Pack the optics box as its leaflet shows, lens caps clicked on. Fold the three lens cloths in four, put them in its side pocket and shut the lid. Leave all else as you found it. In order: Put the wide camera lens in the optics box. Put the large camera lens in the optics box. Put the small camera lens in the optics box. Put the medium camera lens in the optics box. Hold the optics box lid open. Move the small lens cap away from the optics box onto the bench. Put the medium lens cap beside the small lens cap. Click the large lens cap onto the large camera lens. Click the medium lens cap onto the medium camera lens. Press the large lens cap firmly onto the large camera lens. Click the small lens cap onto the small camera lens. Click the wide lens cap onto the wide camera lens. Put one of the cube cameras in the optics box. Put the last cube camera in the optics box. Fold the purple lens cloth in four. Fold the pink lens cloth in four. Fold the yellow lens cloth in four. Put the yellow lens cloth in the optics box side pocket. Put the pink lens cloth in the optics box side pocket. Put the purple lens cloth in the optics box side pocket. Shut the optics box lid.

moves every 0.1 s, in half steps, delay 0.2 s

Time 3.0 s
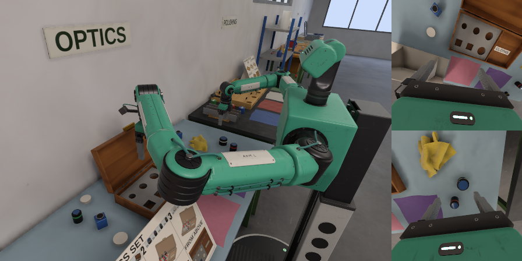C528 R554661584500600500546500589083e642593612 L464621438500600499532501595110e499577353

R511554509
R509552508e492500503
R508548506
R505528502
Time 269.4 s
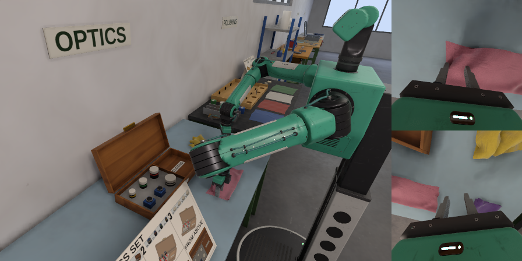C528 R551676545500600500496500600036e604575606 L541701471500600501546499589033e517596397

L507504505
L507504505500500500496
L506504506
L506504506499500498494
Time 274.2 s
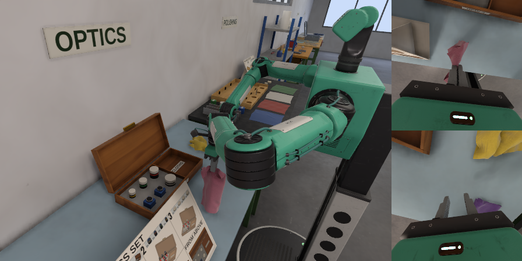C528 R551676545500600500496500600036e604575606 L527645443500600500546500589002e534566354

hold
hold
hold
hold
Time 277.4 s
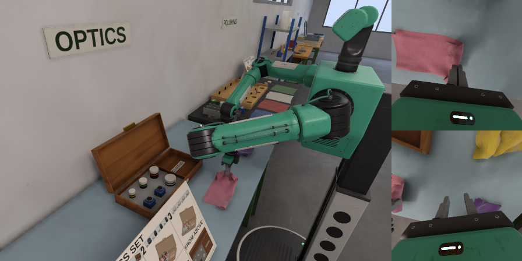C528 R551676545500600500496500600036e604575606 L552688493500600500546500589002e514595417

L502498499
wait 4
L501498497
hold
hold
hold
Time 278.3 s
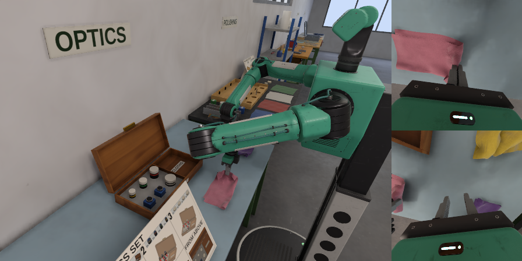C528 R551676545500600500496500600036e604575606 L552688493500600500546500589002e514595417

L497496490496500502500
L491492480493500504500
L486488469489500506500
L481488460486498507500
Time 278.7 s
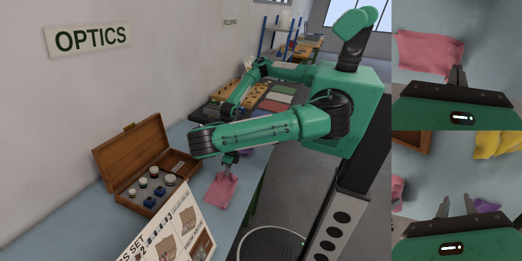C528 R551676545500600500496500600036e604575606 L552688491499600498546502589002e514595417

L479492452482498509500
L477496449482500509500
L475502448484500508500
L474508446484498508500
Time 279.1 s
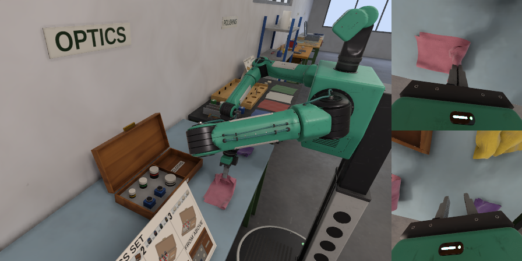C528 R551676545500600500496500600036e604575606 L547686482494599487545514588002e513591415

L475512448483498511500
L477516451485500510500
L478518455486500507500
L479520457488498507500
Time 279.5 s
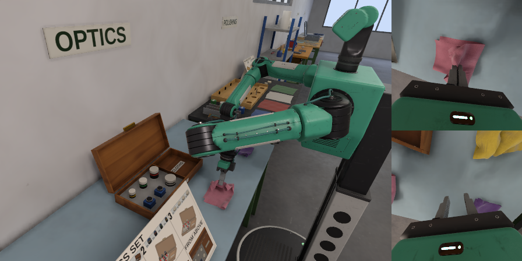C528 R551676545500600500496500600036e604575606 L541688470487596475542528586002e513590412

L483524464491498505500
L487526471495498503500
L491528480
L496524488499500503500e502508504
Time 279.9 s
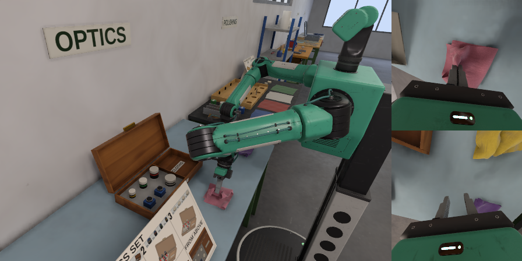C528 R551676545500600500496500600036e604575606 L537693462484593467540536584002e513591409

L499512494e500502509
hold
hold
L503498501
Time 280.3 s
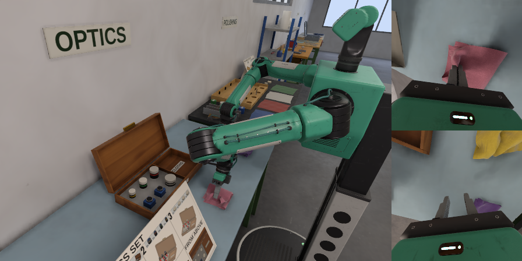C528 R551676545500600500496500600036e604575606 L535698459483593467540538584002e514593409

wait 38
L502502499511500494500
L501506497519500490518
L500504491519500490500
L499498489516500492531
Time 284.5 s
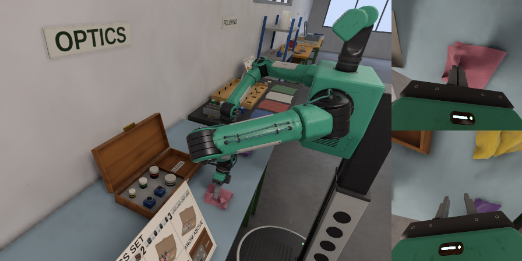C528 R551676545500600500496500600036e604575606 L536698459484594470540534585002e514592407

L498492492512502493500
L498488496511504494500
L501474502512504493500
L506462506512504493489
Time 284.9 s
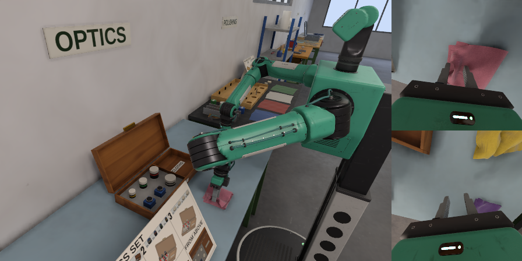C528 R551676545500600500496500600036e604575606 L535698458491598482543521588033e515590397

L514468518509502495500
L519484528505500497487
L520502530
L518518526
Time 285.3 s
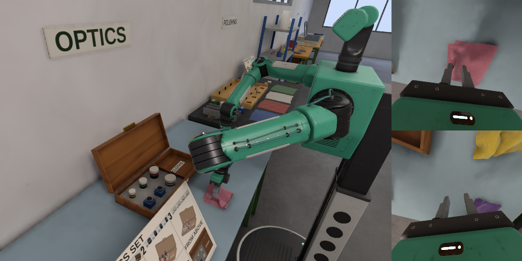C528 R551676544500600500496500600036e604575606 L536692459495599490546511588022e516587391

L511532517
L505538504
L502532499
L502522499500500500503
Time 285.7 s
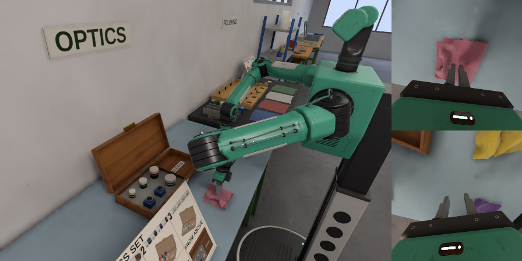C528 R551676545500600500496500600036e604575606 L539696465495599491546510588008e515591397

L502512499500500500503
L502504499500500500497
hold
hold
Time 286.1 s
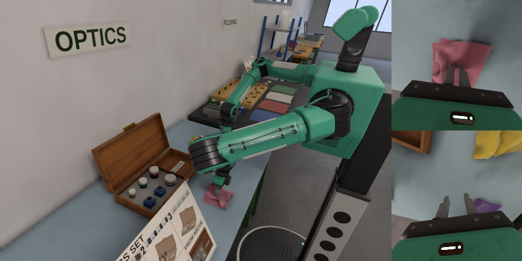C528 R551676545500600500496500600036e604575606 L539701465495599491546510588011e516594398

L503502496500500500503
hold
hold
L502502499498500501500
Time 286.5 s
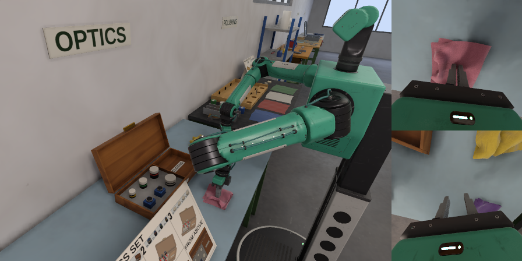C528 R551676545500600500496500600036e604575606 L539701465496600491546510588005e516594398

hold
hold
L502502495500500500510
L498502492500500500518
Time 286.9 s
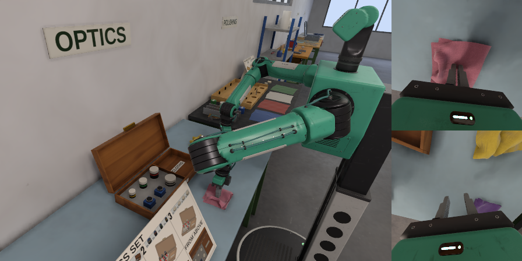C528 R551676545500600500496500600036e604575606 L539701465495599491546510588005e516594398

L496502488502500499500
L498504488504500498509
L498504488504500498500
L497504490504500498509
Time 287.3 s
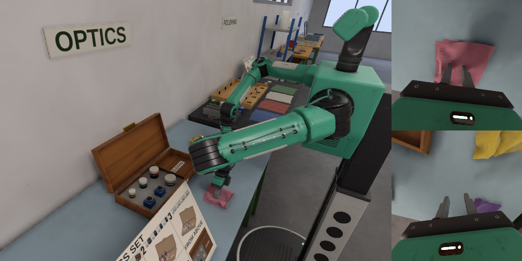C528 R551676545500600500496500600036e604575606 L539701464496600492546509588023e516593396

L496502488504500498500
L496504488502500499509
L496502488500500500500
L496502488500500500508
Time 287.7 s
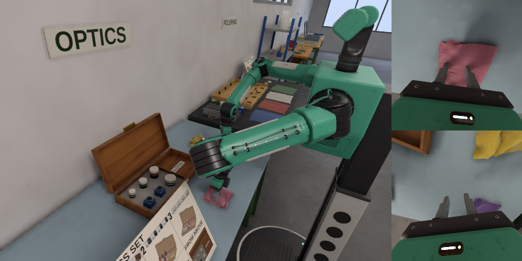C528 R551676545500600500496500600036e604575606 L538701462498600496546505589041e517592392

L496502488500500500500
L499502489500500500500
L500502491
L500500496
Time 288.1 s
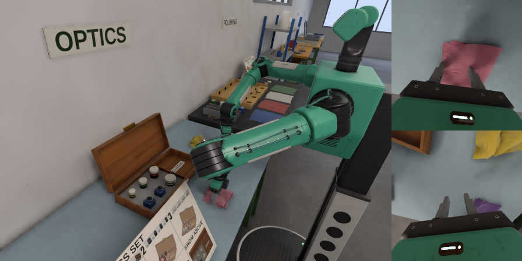C528 R551676545500600500496500600036e604575606 L537701460498600497546503589058e518592389

L501490497
L501476497e495482503
L502456499
L504440503500502500492
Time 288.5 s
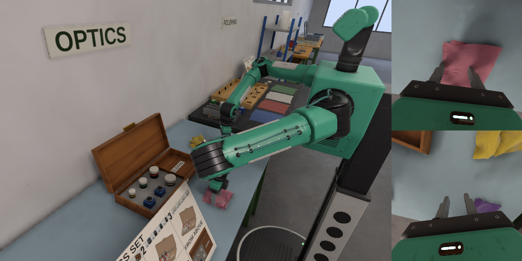C528 R551676545500600500496500600036e604575606 L536700459498600497546503589058e518591388

L499430514504514498500
L493428529507526496489
L487436548504532498500
L485448558500532500500
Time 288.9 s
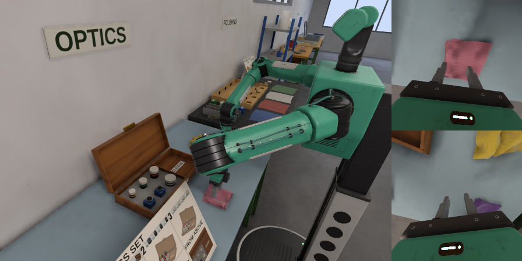C528 R551676545500600500496500600036e604575606 L536689460499600498550502587050e517584386

L490468541499520498500
hold
L502498499500502500500
hold
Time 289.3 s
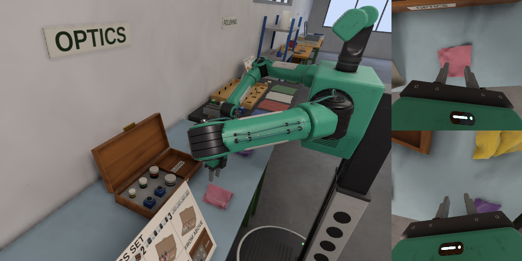C528 R551676545500600500496500600036e604575606 L533678470500600500567500574039e514577391

hold
R487496518500504500500
R472494537500508500500
R464494551500510500500
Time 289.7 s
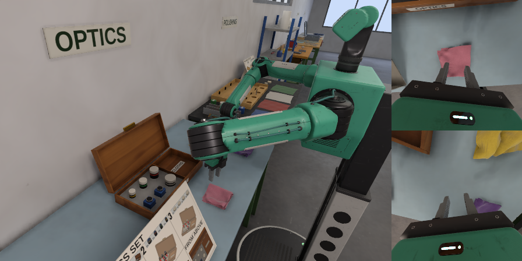C528 R551676544500600500496500600036e604575606 L533677470500600500568500574039e514577391

R457494556500510500500
R450492565501510502500
R447492571501510502497e496500497
R443494573500510500500e492502493
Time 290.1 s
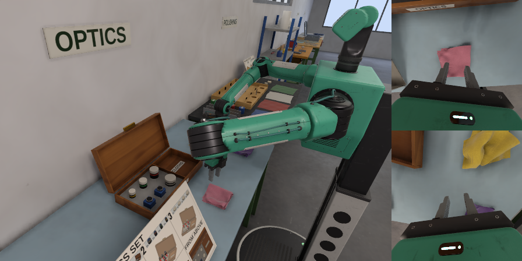C528 R543675555500600500503500600036e605575607 L533678470500600500568500574039e514577391

R440494575500510500500
R442496574501510502500
R445500572501510502500
R450500567501508502500
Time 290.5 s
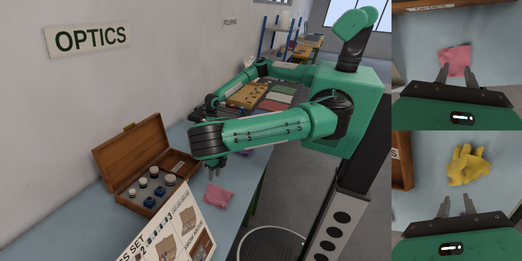C528 R530674571501600500510500599033e604575606 L533678470500600500568500574039e514577391

R455500560501508502500
R463500549500510500500
R470498538500510500500
R484498522
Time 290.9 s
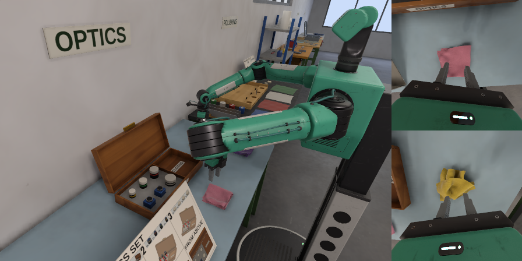C528 R518674586500600500517500598033e601579603 L533678470500600500568500574039e514577391

hold
R503498501
hold
hold
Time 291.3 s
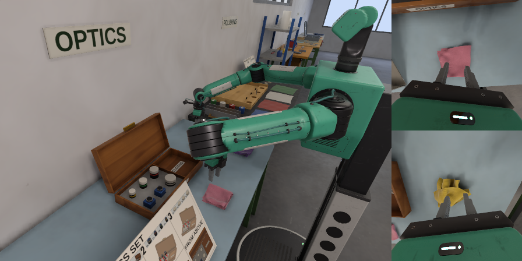C528 R513674591500600499522501598033e599581600 L533678470500600500568500574039e514577391

hold
R516504505498512501494
R529510512496522502486
R540520520495526503500
R546532523495526503492
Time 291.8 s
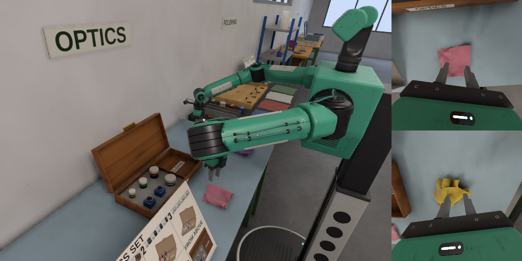C528 R514675592500600499525501597027e600581601 L532678470501600500568500574039e514577391

R548544522495526503500
R545550521495526503497
R540550520495526503500e524524512
R530546514495524503500e516522505
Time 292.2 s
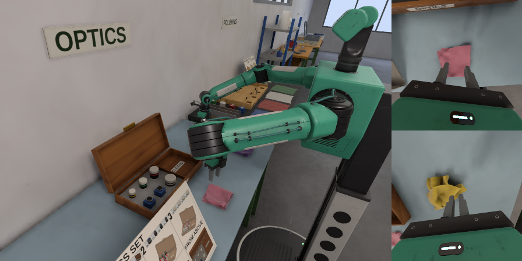C528 R524682596497600496544505590011e608584608 L533677470500600500568500574039e514577391

R514546501496514502500
R497546495
R490540489
R490530489
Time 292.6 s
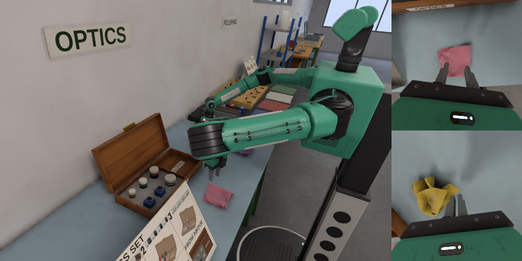C528 R530693599495600493558509581007e612589609 L533677471500600500568500574039e514577391

R495520496
R499514498
hold
R502500499
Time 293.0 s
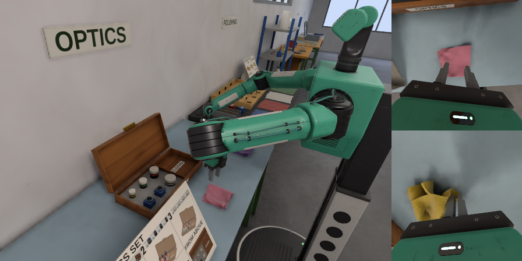C528 R527701598495600493558509581007e609595605 L533678470500600500568500574039e514577391

hold
hold
R500500496500500500508
R498500492500500500515
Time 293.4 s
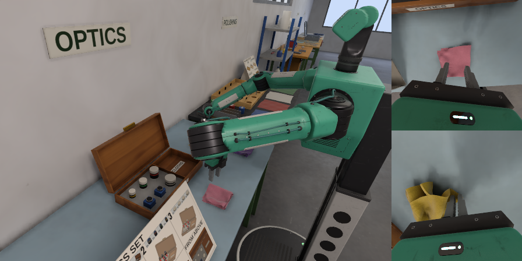C528 R527702598495600493558509581007e608595605 L533678470500600500568500574039e514577391

R498500492504500498500
R498500492505500497508
R497500490504500498500
R498500492504500498500
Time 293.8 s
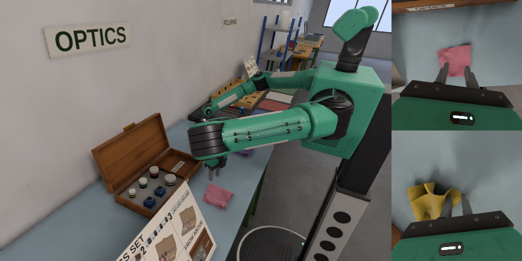C528 R526701596496600494558507581029e607595604 L533678470500600500568500574039e514577391

R500502496506500494500
R501502497508500494500
hold
R502500499502500499492
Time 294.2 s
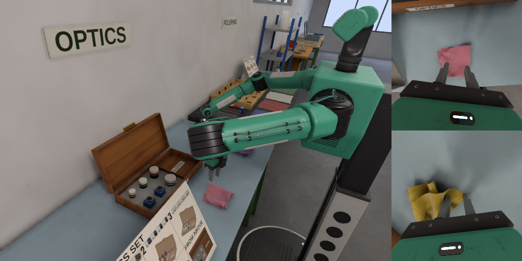C528 R526702595499600499558502581030e604595602 L533677470500600500568500574039e514577391

R502500499
R500502496500500500495
R499502494
R499502494500500500494
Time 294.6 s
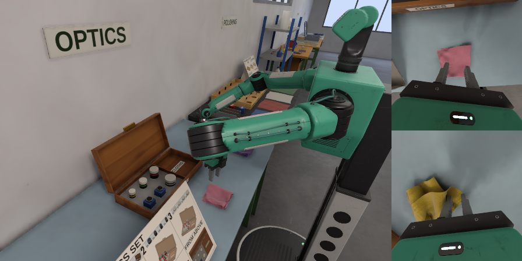C528 R525702595500600500558500581017e603595601 L533678470500600500568500574039e514577391

R498502492
R499502494500500500497
R499502494
R499502494500500500495
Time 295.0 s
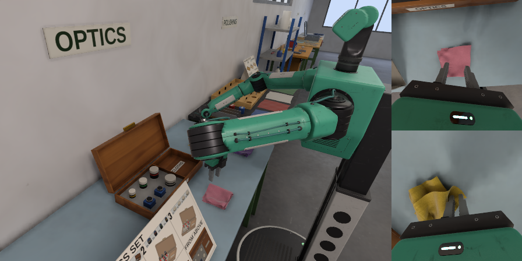C528 R524702594500600500558500581005e602595600 L533678470500600500568500574039e514577391

R499502494
hold
hold
hold
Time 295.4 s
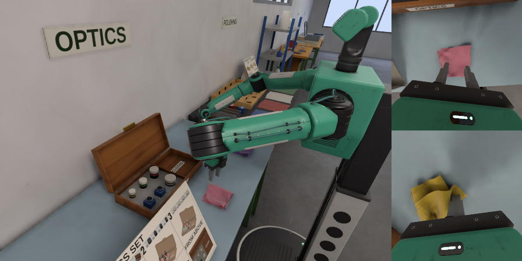C528 R524702593500600500558500581000e602595599 L533678470500600500568500574039e514577391

hold
R508500503
R515500510
R523500517
R530500523
R533500528
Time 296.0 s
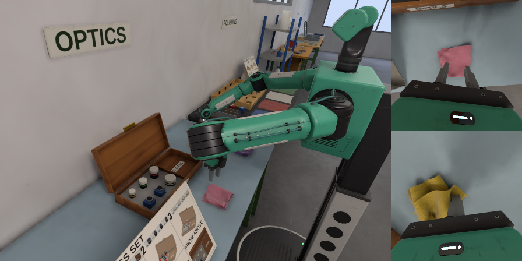C528 R525702594500600500558500581000e603595600 L533678470500600500568500574039e514577391

R536500531
R536500531
R533500528
R528500524
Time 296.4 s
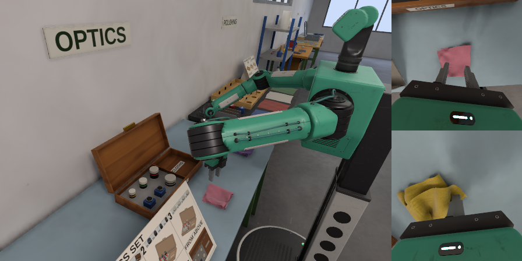C528 R532702600500600500558500581000e608594605 L533678470500600500568500574039e514577391

R523500517
R514492509
R506482503503500501522
R504466503
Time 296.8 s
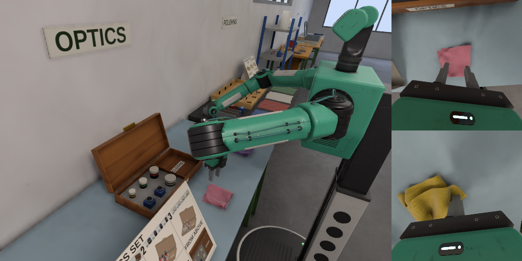C528 R537702604500600499558500581000e613593609 L533677470500600500568500574039e514577391

R504454503500500500524e503470510
R504458503
R503470501
R503486501
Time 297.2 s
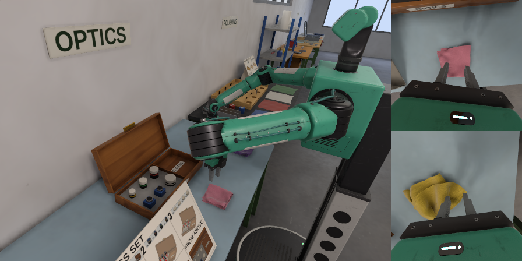C528 R537694605500600500558500581032e615588612 L533678471500600500568500574039e514577391

hold
hold
hold
R505514504500514500495
R507532510500528500500
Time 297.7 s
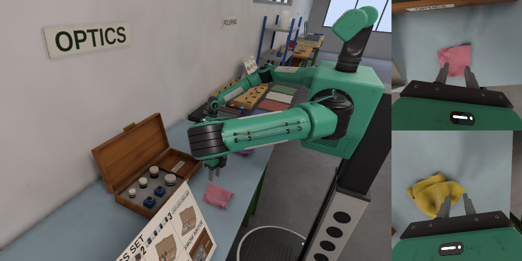C528 R538692606500600500558500581032e615585613 L533678471500600500568500574039e514577391

R505538504500520500500
R499532498
R500526496
R500518496
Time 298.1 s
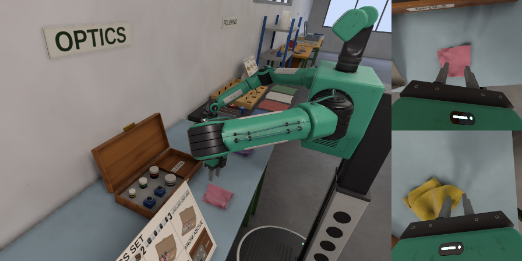C528 R538698607500600500568500573027e615589611 L533677471500600500568500574039e514577391

R501510497
hold
R504504498500502500500
hold
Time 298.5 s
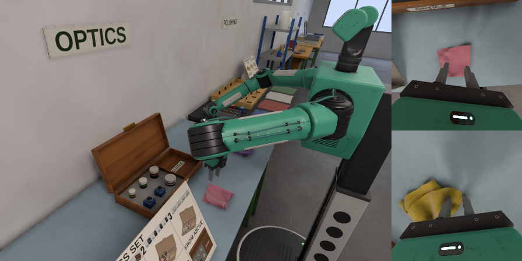C528 R538702606500600500569500573026e613592610 L533677470500600500568500574039e514577391

hold
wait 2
R503504501500500500500
hold
hold
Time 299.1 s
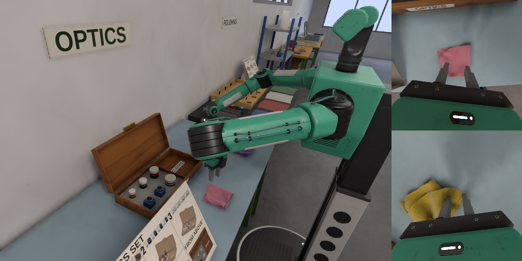C528 R538702606500600500569500572026e614592610 L533678470500600500568500574039e514577391

R501504497500500500493
R500504496500500500490
R500504496
R500504496502500499493
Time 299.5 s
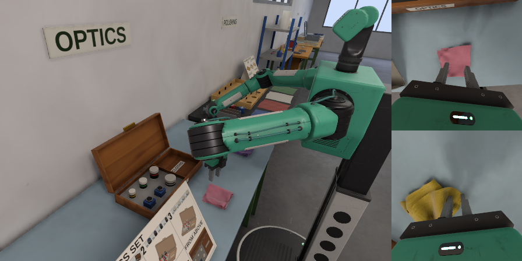C528 R537702606499600499569501572017e614592610 L533678470500600500568500574039e514577391

R499504494
R500504496500500500497
R500504496
R500504496500498500505
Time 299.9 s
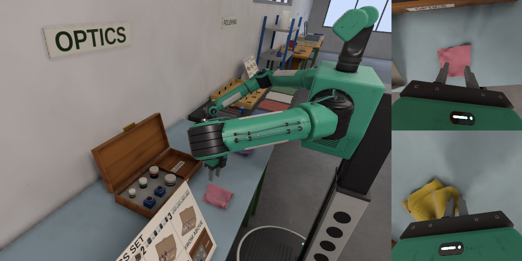C528 R536702605499600500569501572003e613592609 L533678470500600500568500574039e514577391

R500504496502498499495
hold
hold
R504504498500500500500
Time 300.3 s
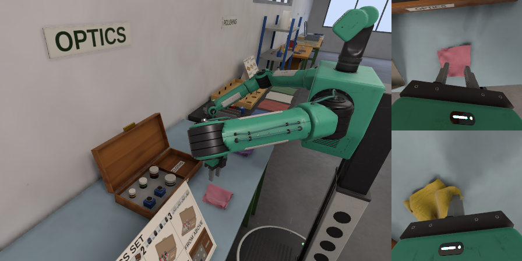C528 R535702604499600500569501573000e612593609 L533677470500600500568500574039e514577391

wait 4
R504494500
R504482500502502499510
R504464503500512500508
R506452503500524500507
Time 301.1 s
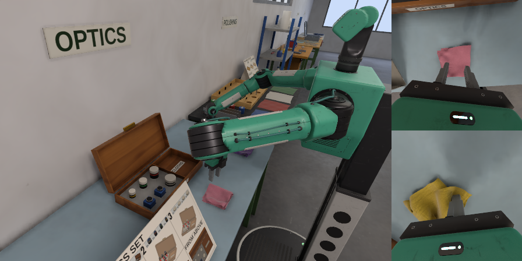C528 R536702604500600500569501573000e612592609 L533678470500600500568500574039e514577391

R507458501500532500500
R507472496500534500506
R505484497500536500500
R505490497500538500504e495492498
